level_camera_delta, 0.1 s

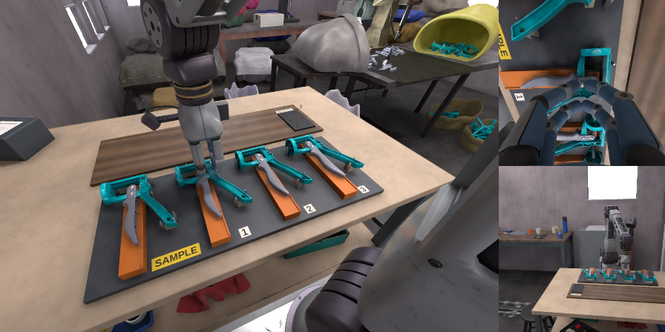R -89 290 319, 0 100 0, -36 0 93, 6, tips 18 -10 147, 18 11 147, -18 6 147, -18 -8 146. Base. Head -22 42. Camera 359, 0 68 74, 100 0 0

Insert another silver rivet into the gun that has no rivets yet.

R500502501500500500494t500502499i500497499m500498499r500501500 B500500500
